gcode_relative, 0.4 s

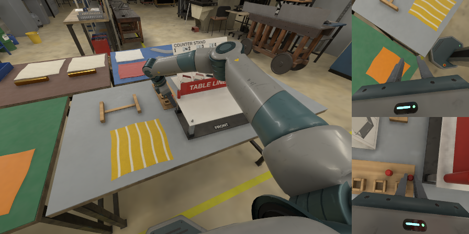R 735 -211 25, 0 -41 -91, -100 0 0, 21. L 407 436 256, 24 -24 -94, -71 -70 0, 45. Base. Camera 131 -23 552, 66 -22 -72, -31 -95 0

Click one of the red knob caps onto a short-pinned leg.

T1 G91 G1 X-0.4 Y0.5 Z13.0 A0.0 B0.0 C0.0 S0.0
